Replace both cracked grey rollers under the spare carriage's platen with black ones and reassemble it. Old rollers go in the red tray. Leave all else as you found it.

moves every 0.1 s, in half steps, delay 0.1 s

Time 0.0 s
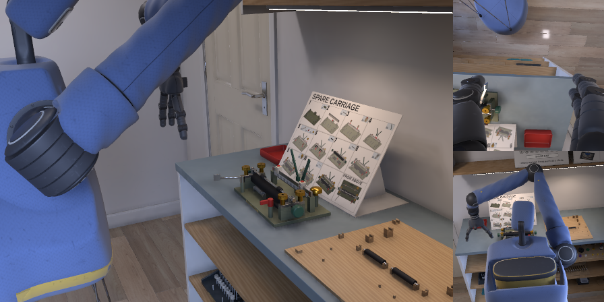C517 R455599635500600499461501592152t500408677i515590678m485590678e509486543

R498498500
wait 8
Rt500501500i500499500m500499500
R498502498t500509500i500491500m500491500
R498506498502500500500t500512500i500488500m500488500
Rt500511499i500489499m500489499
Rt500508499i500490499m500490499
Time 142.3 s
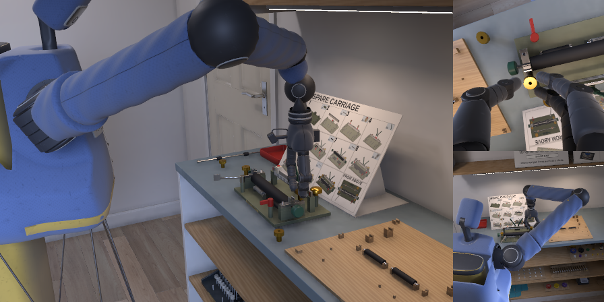C517 R545624562500600500501500600024t500476676i515523678m485522677e499514467

R496502503502600500500t500504500i500495500m500496500
R496500503502600500500t500504500e503516493
R494502503500580500500t500504500i500496500m500496500
R496498503500542500500t500501500i500499500m500501501
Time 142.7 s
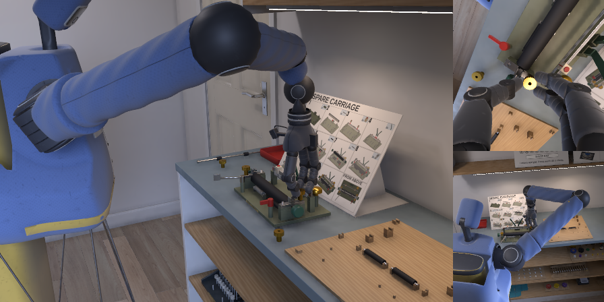C517 R545625562500600500568500574018t500479676i515519678m485519677e500517466

Rt500503499i500497499m500499500
Rt500505498i500496499m500497499
Rt500503499i500498499m500499499
R498498502500478500500t500501499
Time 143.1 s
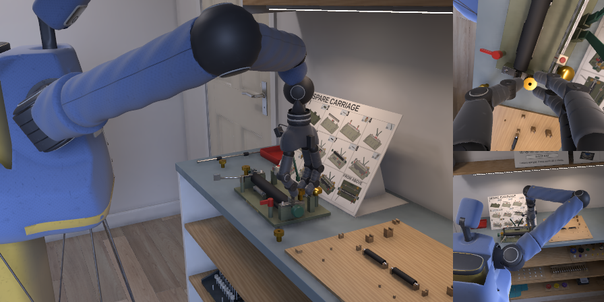C517 R544625563500600500580500560015t500480676i515518678m485518678e500518466

R498498500500440500500t500502499i500498499e498496502
R500498500498410500500t500503499i500497499
R500496500500400498500t500504499i500496499m500499500e496490503
R500496502500398498500t500505498i500495498m500497499
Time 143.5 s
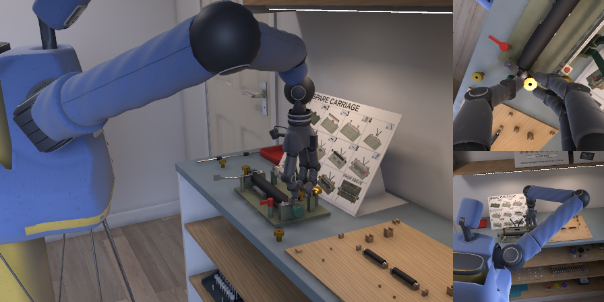C517 R545625563500600500545500589016t500480676i515518678m485519677e500516466

R500496500500400500500
R502498502498400500500t500505498i500495498e499490506
R502496502500398498500t500506498i500495498m500496499
R501496504500398498500e497486505
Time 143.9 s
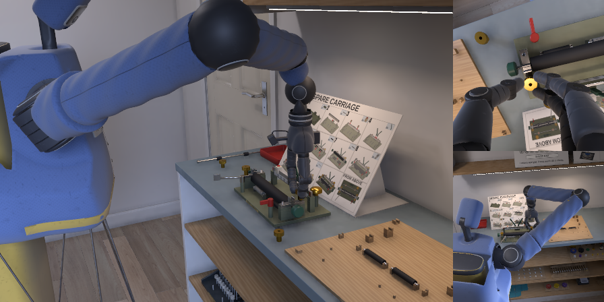C517 R545626562500600500475500597014t500481675i515518677m485518677e499513467

R500496502500398500500
R501496504498398500500e499486508
R499496504500400498500
R499496504500400498500e497488505
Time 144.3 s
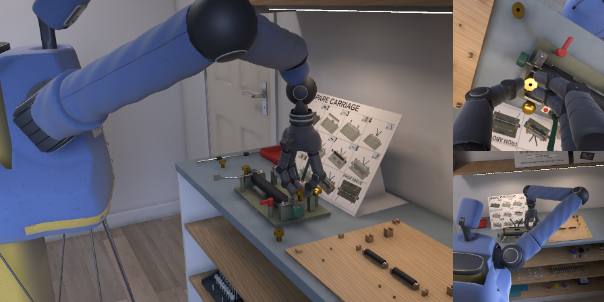C517 R546625563500600500416500555014t500482676i515518677m485518677e499510469

R499496504500400498500
R499496506500398500500e497484508
R497498505500398500500
R497496505500398498500
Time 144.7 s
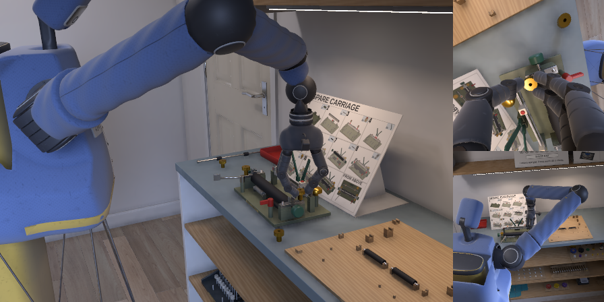C517 R546625563500600500401500485014t500482676i515518677m485518677e498507470

R497496505500400498500e497486507
R497496505500400498500
R494496503500398500500
R494498503500398500500e497488508
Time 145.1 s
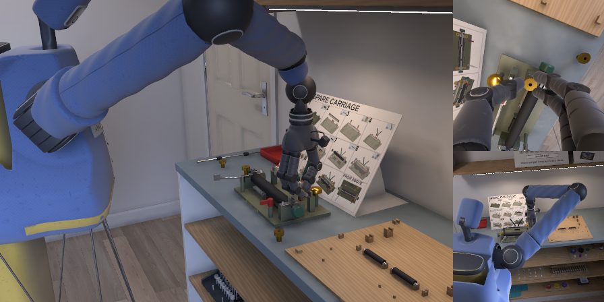C517 R546625564500600500429500429014t500481676i515518677m485518677e498504472

R496498503500400498500
R496496503500400498500
R494496501500400500500e495486507
R494496501500398500500
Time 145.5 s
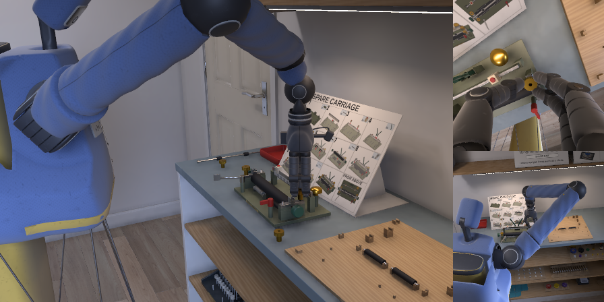C517 R545625564500600500494500400014t500481676i515517677m485518677e497501473

R494496501500398498500
R496498501500400498500e495484507
R496498501500400500500
R496496501500400500500
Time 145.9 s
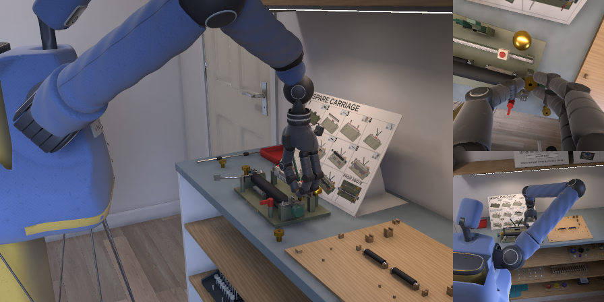C517 R545625564500600500569500428014t500481676i515517677m485518677e495496476

R496496501500428500500
R498496500500466500500
Re498498502
Rt500503499i500497500m500497499
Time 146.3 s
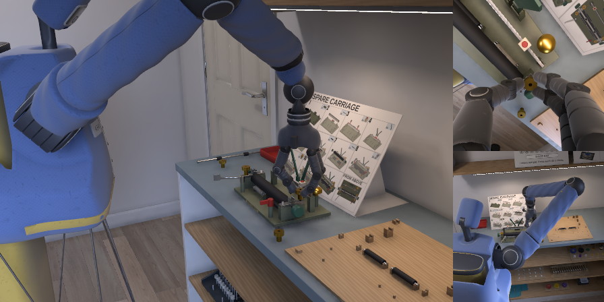C517 R544625563500600500593500462014t500481676i515517677m485518677e494495476

hold
Rm500498499
R496496503t500502499i500497499
R496492503i500498499e504516489
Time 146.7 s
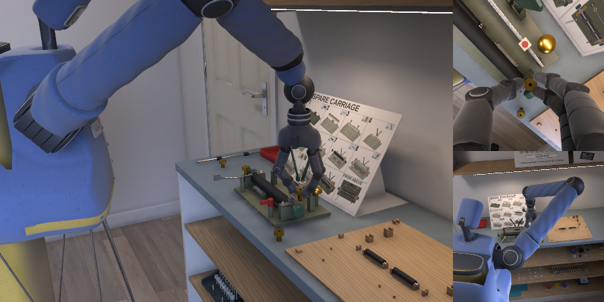C517 R544625563500600500593500462014t500481676i515518678m485518677e494494476

R496490503t500502500m500499500e508524485
R498490500e508526485
R498492500i500499500e504518489
Rt500502499e503510495
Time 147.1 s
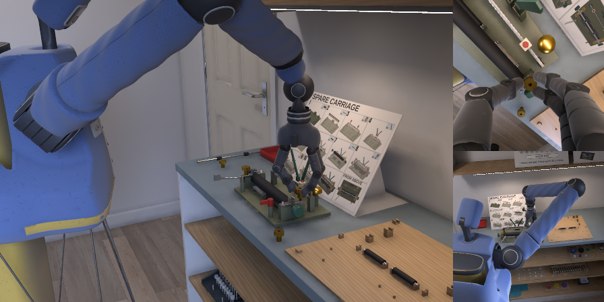C517 R544624563500600500593500462015t500481676i515518678m485519678e495497474

hold
hold
R493482507500502498500i500498499
R488470514500504498500
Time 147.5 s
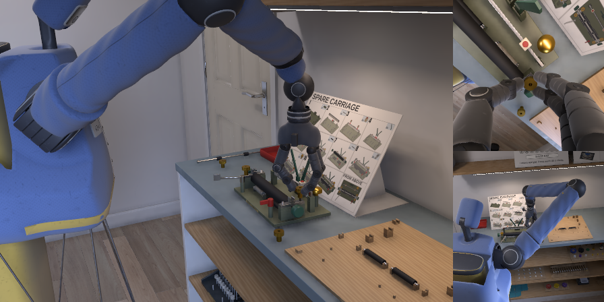C517 R544624563500600500593500462015t500481676i515518678m485519678e494497474

R474472530500512500500
R459488548500518502500
R443496569500526500500
R431498581500530500500e521492547
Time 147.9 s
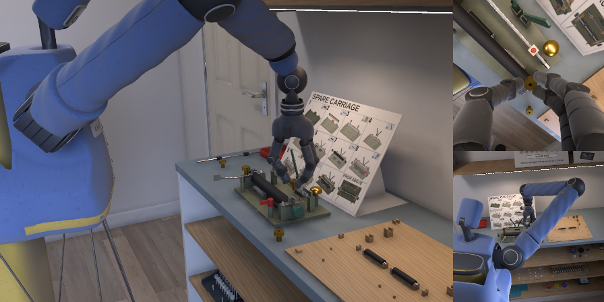C517 R540620569500600500589500455015t500481676i515518678m485519678e495495476

R426496588500532500500i500498499m500498499
R424496590500532502500t500503499i500497499m500497499
R424496588500534502500
R424498588500534502500e526492567
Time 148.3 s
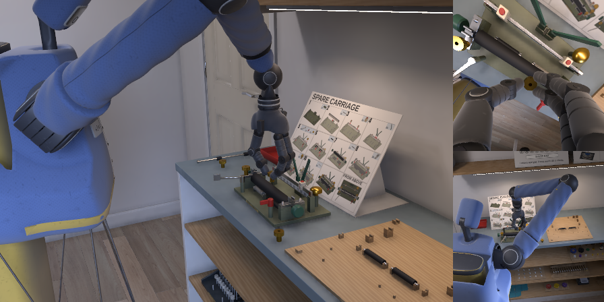C517 R525620586501600499577499436015t500481676i515518678m485519677e500493488

R426498588502532502500e524494569
R426498590502532502500e523494573
R424498590502534502500
R424498588500534500500
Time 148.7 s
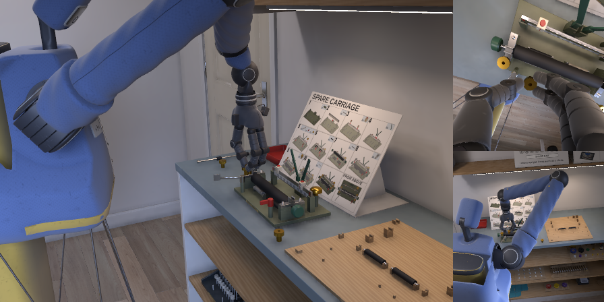C517 R508620607500600499557499418015t500481676i515518678m485518677e506490509

R426496588500532500500
R426496588502532502500e515498589
R426500586502532502500e513500587
R431504581502532502500e511504587
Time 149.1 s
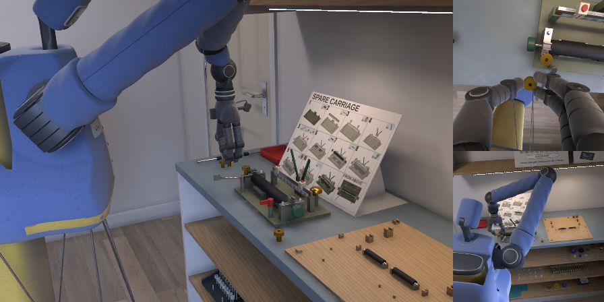C517 R495620622501600499539499408015t500481676i515518678m485518677e508488524

R446512562502526502500
R464524544502518502500
R477548526500510500500
R486568516500504500500t500502500i500499500m500499500
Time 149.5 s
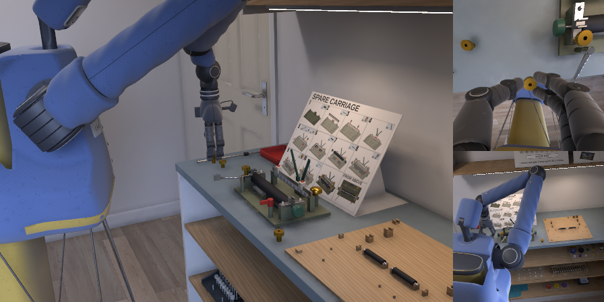C517 R483624636500600500520500402015t500481676i515518678m485518677e512492543

R493572509
R496562503t500503499i500498499e525544517
R496544501i500497499m500498499e516530512
R496524501e509518505
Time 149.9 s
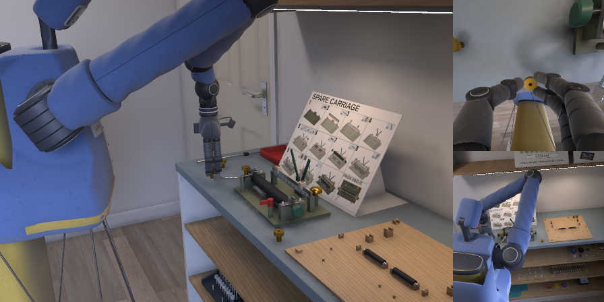C517 R482638638500600499519499402015t500481676i515518678m485519678e517500549

R498510500t500501500i500499500m500499500
R498502500t500499500i500501500m500501500
Rt500497500i500503500m500503500
Rt500496500i500504500m500504500
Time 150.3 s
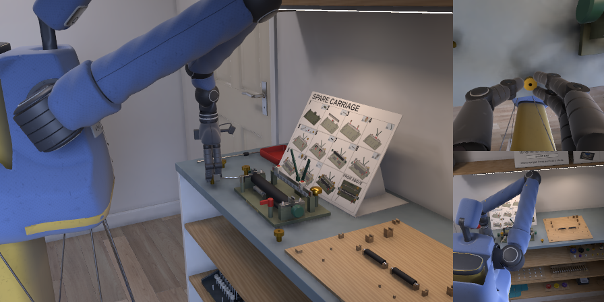C517 R482641638500600500519500402016t500480676i515519678m485519678e517501549

Rt500495500i500505500m500505500
Ri500504500m500503500
hold
Rt500499500
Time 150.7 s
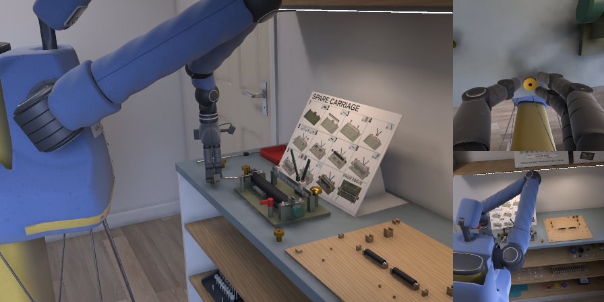C517 R482641638500600500519500402027t500475676i515524678m485524678e517501549

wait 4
R498500502
hold
hold
R498498500
hold
R498494500
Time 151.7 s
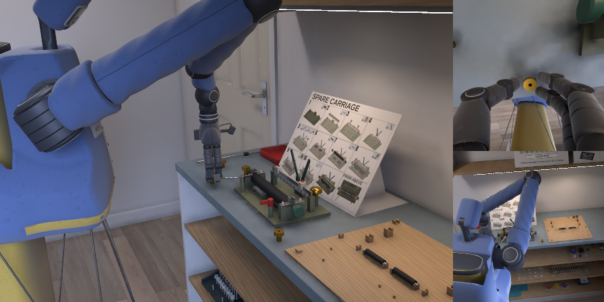C517 R482641638500600500519500402027t500474676i515524678m485524678e517502549

R498472502
R502446500
R511422490
R520416483500506500500e473452441
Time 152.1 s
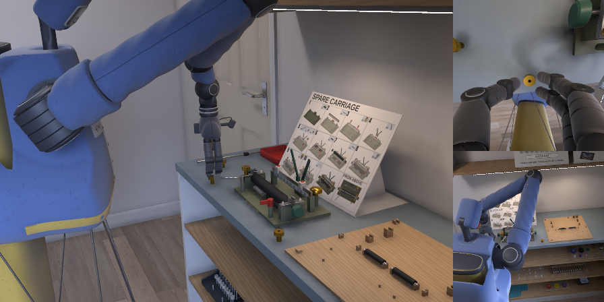C517 R483631637500600500519500402027t500474676i515524678m485524678e514496544

R522438485500542500500e483470450
R517468489500580502500e497496466
R513486492498598502500e507512477
R513488492498604500500e509514477
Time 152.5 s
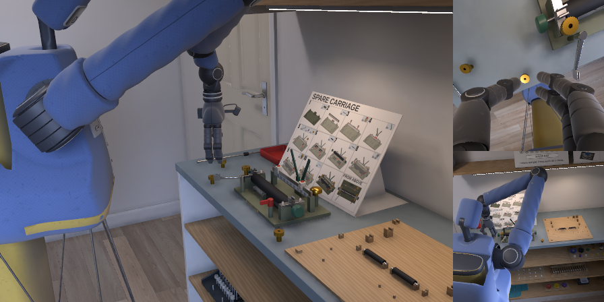C517 R487623634500600501482501402027t500474676i515524678m485524678e512492537

R513490490498604500500e509516477
R512490488500604500500e506514475
R514492488500606500500e508516475
R516492488500606500500e508518475
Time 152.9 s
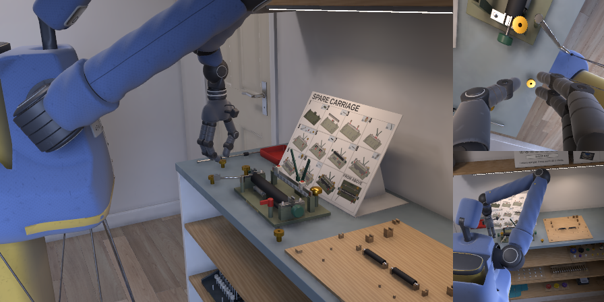C517 R491621631500600500414500448027t500474676i515524678m485524678e513495531

R518494487498608500500e508518475
R520494485498608500500e506516473
R520496485500608500500e508520473
R520498485500608500500e508520471
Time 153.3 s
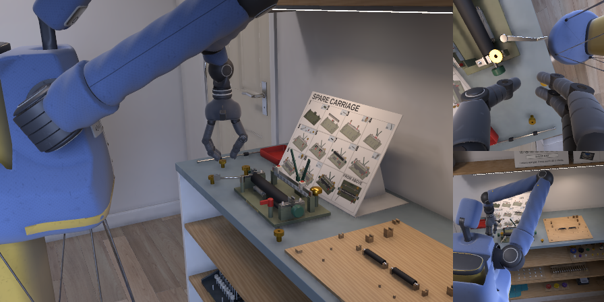C517 R495620628500600500403500524027t500474676i515524678m485524678e515498526

R520500483500608500500e508522473
R522498483498608500500e508524473
R522496483498608500500e506520475
R522498485500608500500e506522471
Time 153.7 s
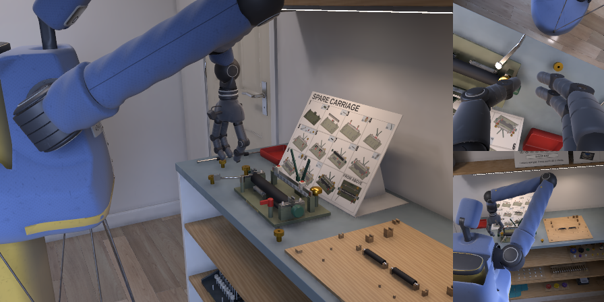C517 R500620624500600500440500580027t500474676i515524678m485524678e516501522

R522498483500608500500e506522471
R522500483500608500500e506522471
R522498485500606500500e504520473
R522498485500606500500e502518473
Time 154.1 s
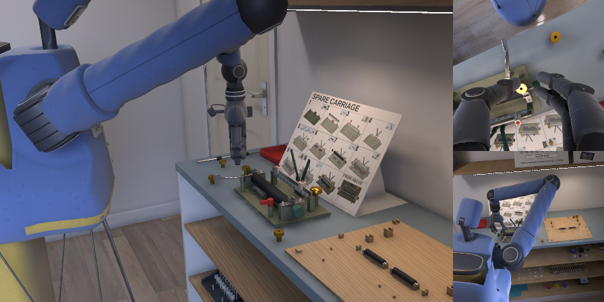C517 R505620620500600500513500599027t500474676i515524678m485524678e517505517

R518498485500600500500e489486481
R516498488500588500500e486478486
R511500490500564500500e494494485
R505506495500538500500
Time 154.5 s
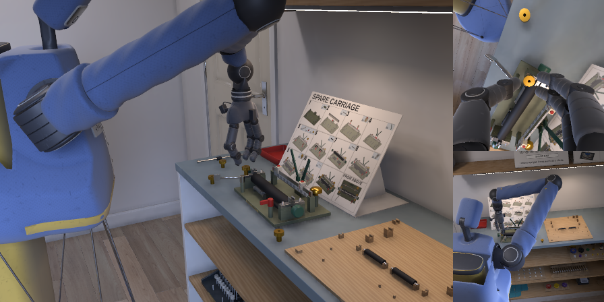C517 R509620617500600500575500566027t500474676i515524678m485524678e515504512

R502506498500518500500
hold
hold
hold
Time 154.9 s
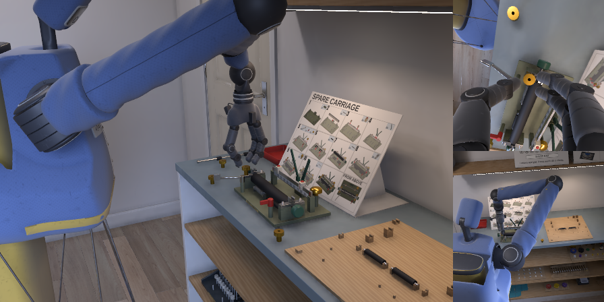C517 R510621617500600500581500559027t500474676i515524678m485524678e516505512

hold
R496506503
R496516503
R496518501
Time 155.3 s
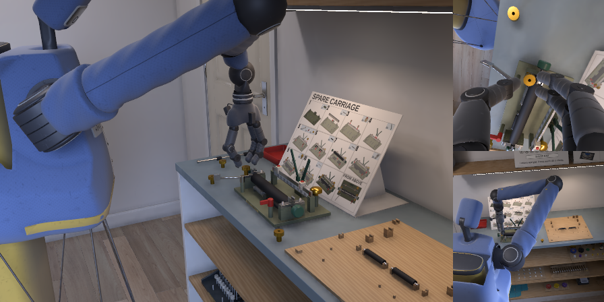C517 R509623617500600500580500560027t500474676i515524678m485524678e516506512

R498514500
R498508500
hold
hold
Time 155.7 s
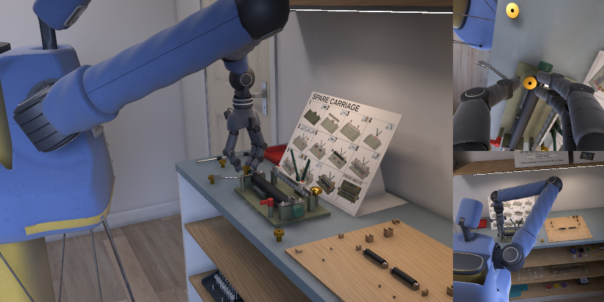C517 R509625617500600500580500560027t500474676i515524678m485524678e517508513

Rt500504500i500496500m500497500
Rt500505500i500495500m500496500
hold
Rt500505500i500495500m500496500
Rm500496500
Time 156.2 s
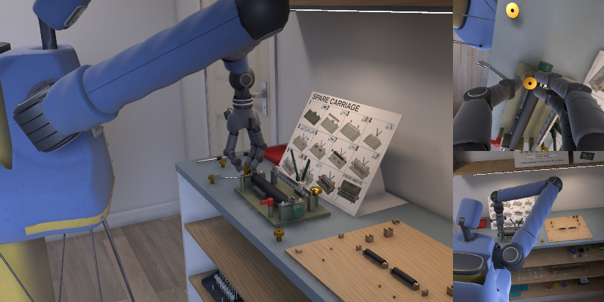C517 R509625617500600500580500560019t500479676i515520678m485521678e517508513

Rt500502499i500498499m500499499
Rt500505498i500496498m500497499
Rt500509496i500493497m500495498
hold
Ri500493498m500495499
Rt500506498i500494498m500496499
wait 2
R498498502500460500500e496492501
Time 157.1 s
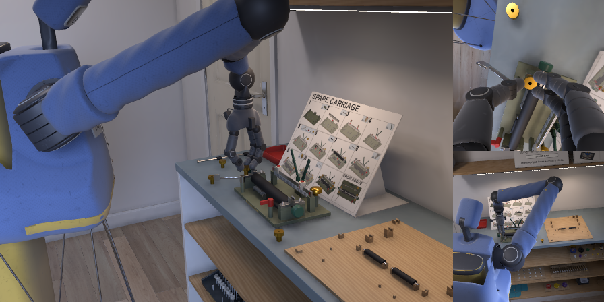C517 R509625617500600500580500560013t500482676i515518677m485517677e517508513

R498498500500420498500
R500496500500402498500t500507498
R500498500500402500500t500508497i500493498m500495498e494490499
R500498502500402500500t500509497i500492498m500494498
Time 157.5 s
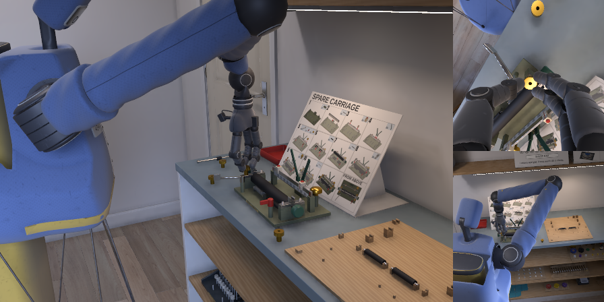C517 R510625616500600500546500589013t500482676i515518677m485517677e516506513

R500498502500402498500t500510496
R500498502500400498500m500494498e494488503
R500498502500400500500i500492497
R501498504500400500500e493484505
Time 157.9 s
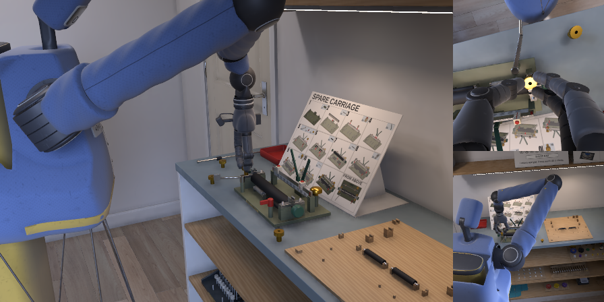C517 R510625616500600500468500595012t500482676i515517678m485517677e514502514

R501498504500402498500
R499498504500402498500
R499498504500400498500e493488505
R499498504500400498500
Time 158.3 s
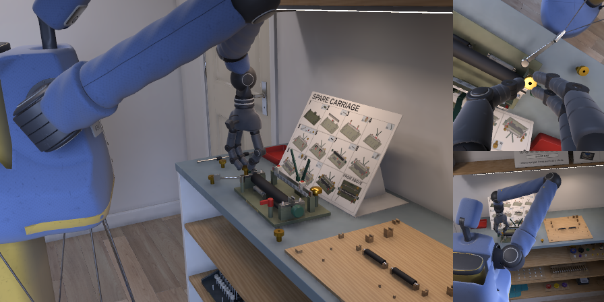C517 R511625617500600500414500552012t500482676i515517677m485517677e513498515

R499498504500400498500e493484505
R499498504500400500500
R497498505500402500500e493484505
R497498505500402500500
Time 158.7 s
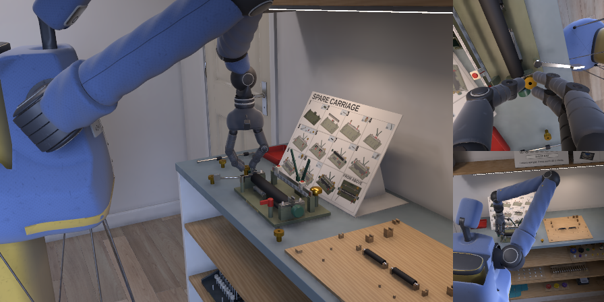C517 R511625617500600500400500491012t500483676i515517677m485517677e512495517

R497498505500400498500
R496500503500398498500e491484507
R494498503500398498500
R494498503500396500500e491484505
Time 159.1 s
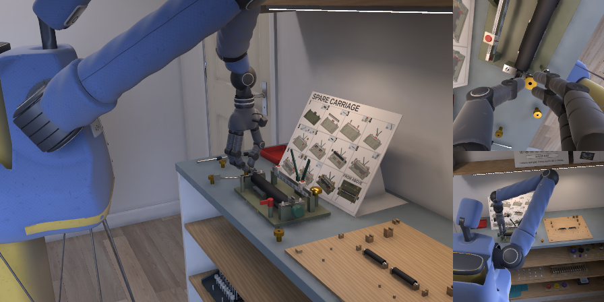C517 R510625618500600500438500422012t500483676i515517677m485517677e509490519

R496500503500396500500
R496498503500396500500e491484505
R494498501500398500500
R494500501500398500500e491484505
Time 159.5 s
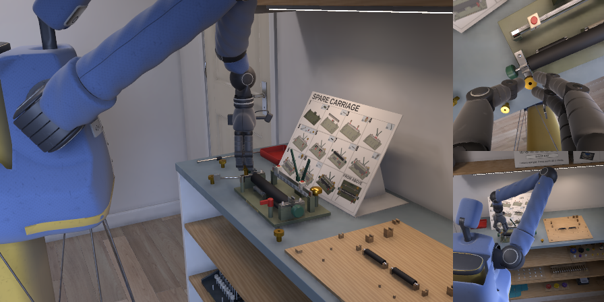C517 R510625618500600500499500400012t500483676i515517677m485517677e507488521

R496500501502396500500
R496498501502396498500e488484504
R496500501500400498500
R496500501500400498500e489484510
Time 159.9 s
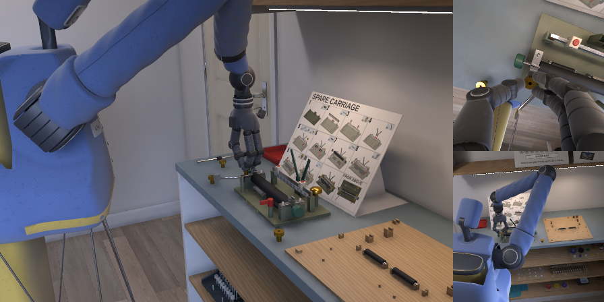C517 R509625618500600500566500425012t500483676i515516677m485517677e505484522

R496500501500402500500t500505498i500496499m500496499
R498498498500402500500t500501500i500499500m500499500e488486504
R498500500500404500500t500498500i500501500m500501500
R498500500500436500500t500498500i500503500m500503500
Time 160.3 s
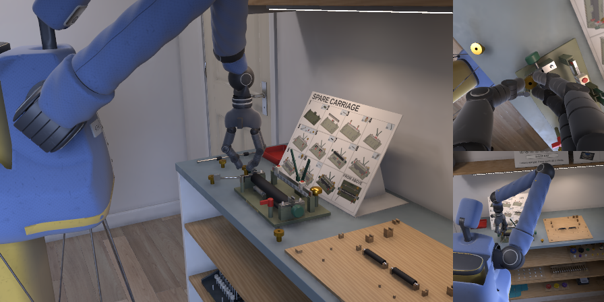C517 R509625617500600500599500487013t500482676i515517678m485517677e502480524

R498500500500474500500t500497500i500504500m500504500
Rt500498500i500503500
Rt500498500
R496496503500504500500
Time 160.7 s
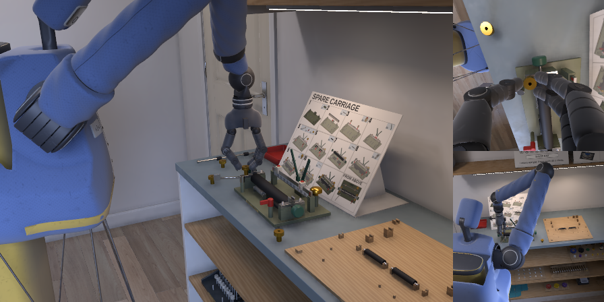C517 R509626617500600500599500516019t500479676i515520678m485521677e501479524

R496494503500536500500i500501500e504504497
R497494505500574500500t500499500m500501500
R499494504500596500500t500498500i500502500
R501496504500600500500e513520490
